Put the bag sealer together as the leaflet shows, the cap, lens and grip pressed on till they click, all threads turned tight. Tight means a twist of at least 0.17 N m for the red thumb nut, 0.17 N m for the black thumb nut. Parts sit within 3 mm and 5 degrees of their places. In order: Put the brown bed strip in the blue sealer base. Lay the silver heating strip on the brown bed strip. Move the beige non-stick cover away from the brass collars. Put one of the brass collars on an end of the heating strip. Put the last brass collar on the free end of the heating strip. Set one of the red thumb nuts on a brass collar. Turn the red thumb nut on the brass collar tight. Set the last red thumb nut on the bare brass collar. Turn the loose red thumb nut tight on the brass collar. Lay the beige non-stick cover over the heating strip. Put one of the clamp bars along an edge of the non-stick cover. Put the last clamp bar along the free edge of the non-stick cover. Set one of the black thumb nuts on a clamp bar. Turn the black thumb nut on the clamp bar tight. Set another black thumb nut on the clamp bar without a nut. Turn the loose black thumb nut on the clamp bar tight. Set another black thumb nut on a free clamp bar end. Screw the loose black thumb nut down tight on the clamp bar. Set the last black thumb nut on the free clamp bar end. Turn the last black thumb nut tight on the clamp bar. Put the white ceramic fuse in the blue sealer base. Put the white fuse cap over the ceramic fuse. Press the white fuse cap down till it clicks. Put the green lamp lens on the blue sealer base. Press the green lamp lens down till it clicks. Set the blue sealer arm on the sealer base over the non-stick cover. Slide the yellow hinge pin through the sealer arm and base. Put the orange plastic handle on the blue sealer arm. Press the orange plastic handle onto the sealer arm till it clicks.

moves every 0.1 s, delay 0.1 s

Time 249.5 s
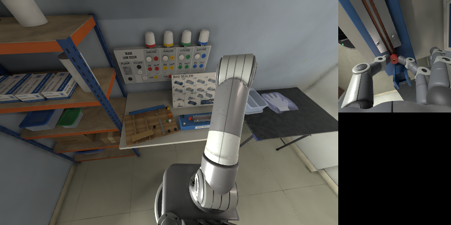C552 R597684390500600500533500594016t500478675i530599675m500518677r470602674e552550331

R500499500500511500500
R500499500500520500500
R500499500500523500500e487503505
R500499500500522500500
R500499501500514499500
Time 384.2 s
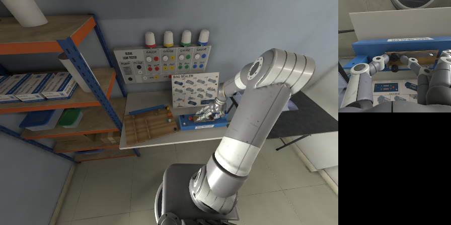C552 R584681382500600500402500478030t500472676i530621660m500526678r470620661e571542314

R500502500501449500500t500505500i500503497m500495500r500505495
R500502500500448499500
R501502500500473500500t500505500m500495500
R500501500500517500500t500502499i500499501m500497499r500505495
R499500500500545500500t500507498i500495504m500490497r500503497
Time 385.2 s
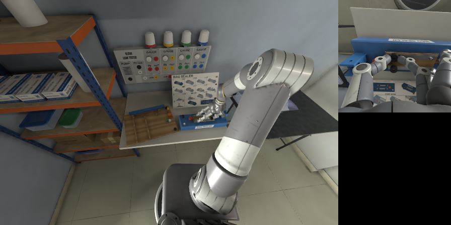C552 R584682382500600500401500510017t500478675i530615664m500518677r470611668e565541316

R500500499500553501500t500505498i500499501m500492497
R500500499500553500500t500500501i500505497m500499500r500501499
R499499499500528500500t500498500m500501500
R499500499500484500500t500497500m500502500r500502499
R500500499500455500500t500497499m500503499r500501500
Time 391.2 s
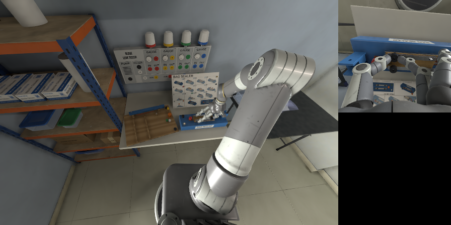C552 R584682382500600501400500507016t500478675i530613666m500518677r470613667e566541316

R500500499500552501500t500507498i500498501m500490497r500499500
R500500499499551501500t500499500i500504497m500499500r500504497
R499500499499539500500t500498500m500501500
R499500499500518500500t500497500m500502499r500502499
Rt500496500m500503499r500501499
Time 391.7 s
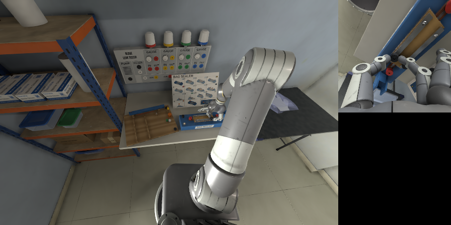C552 R584682382500600500440500580020t500476675i530613666m500520678r470614666e559541318

hold
Rt500498500
R500500501500488500500t500499500i500505496m500502501r500505496
R500499500500467500500t500499500i500508494m500503501r500508494
R501498500500452500500i500508493r500508493e511499495
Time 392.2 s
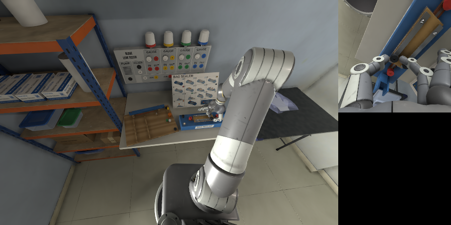C552 R584682382500600500429499571027t500473676i530616664m500523677r470616664e562541317

R501498500500448499500t500499500i500506495r500506495
R499498500500448499500i500503497
R500499500500448500500i500505496m500501500r500503498
R501500500500449500500
R500501500500449500500
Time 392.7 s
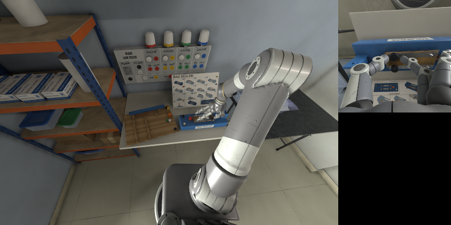C552 R584681382500600500402500478030t500472676i530623659m500525678r470625657e570541314

R499502500500449500500t500504500m500496500
R500502500500449500500
R501502500500473500500t500504500m500496500
R500501500500517500500t500501500m500499500
R499500500500545500500t500505499i500497502m500492498r500499500
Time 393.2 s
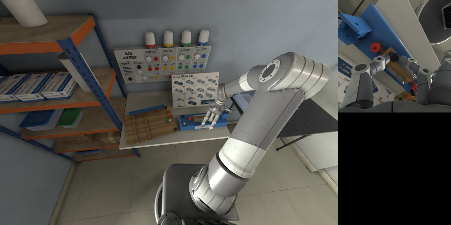C552 R584682382500600500440500420022t500476676i530625657m500522678r470623659e574543313

R499499500500553500500t500501500i500499500m500497500r500501498
R500500500500554500500t500507498i500496503m500490497r500499500
R500500500500554500500t500512496i500494505m500483494r500498501
R500500500500554500500t500514495i500492506m500480492r500495504
R500500499500553500500t500514495i500492506m500480492r500495504
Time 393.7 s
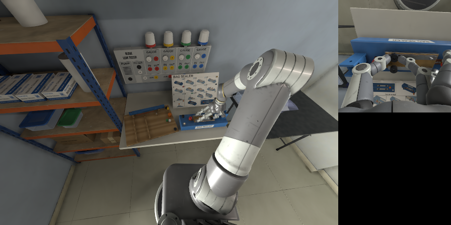C552 R584682382500600500401500510017t500478675i530619661m500519677r470615665e566541316

R500500499500553501500t500507498i500499501m500490497r500501500
R500500499500553501500t500499500i500505496m500501500r500505496e481500507
Rt500498500m500502500r500505496
R499499500500484499500t500496500m500502500
R500499500500454499500t500496500m500503500
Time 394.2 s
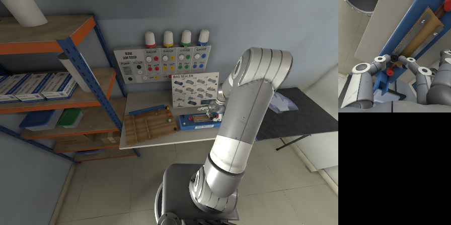C552 R584682382500600500433499574021t500476675i530619661m500521678r470613667e560541318

R501498500500447500500
R500498500500446500500i500502499m500503500r500506495
R500499500500446500500i500503498m500503500
R500500500500447500500t500499500i500503498r500509492
R500501500500447500500r500509492
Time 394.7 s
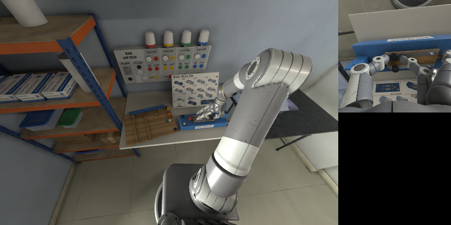C552 R584681382500600500402500481028t500473676i530623659m500525678r470614666e570541314

R500502500500447500500t500504500i500502499m500495500r500510492
R500502500500447500500m500495500
Rt500504500
R500500500500515500500t500501500
R499500500500544500500t500505498i500499501m500491497r500501499
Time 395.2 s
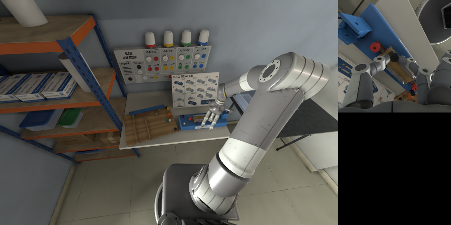C552 R584682382500600500441500420021t500476676i530623658m500521678r470622659e575543313

R499500500500552500500t500511497i500496504m500483494r500496503
R500500500500553500500t500514495i500492507m500479491r500493506
R501500500500552500500i500491507m500481492r500492506
R500500499500552500500t500513495i500492506m500481492r500494504
R500500499500552500500t500512496i500492506r500495504e481498506
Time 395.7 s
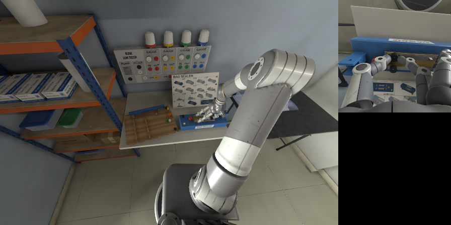C552 R584682382500600500400500506016t500478675i530615665m500518677r470613667e566541316

R500500499500551500500t500506498i500498501m500491497r500500501
R500500499500551500500t500499500i500504497m500499500r500503498
R500500499500540501500t500498500m500501500
R499500499500519501500t500497500i500505496m500502500
R500500500500504500500t500497500i500505497m500503500
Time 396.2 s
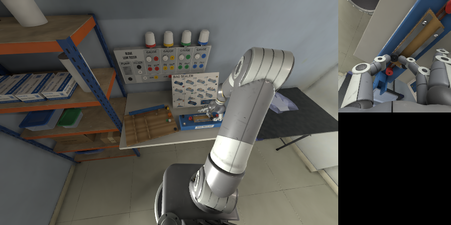C552 R584682382499600501440499580021t500476675i530612667m500521678r470612668e559541318

Rt500497500
Rt500499500m500502499
R500500500500492500500t500499500i500505496m500502500r500506495
R500500500500479500500t500499500i500507495m500503500r500505496
R500502500500474500500i500507494r500505496
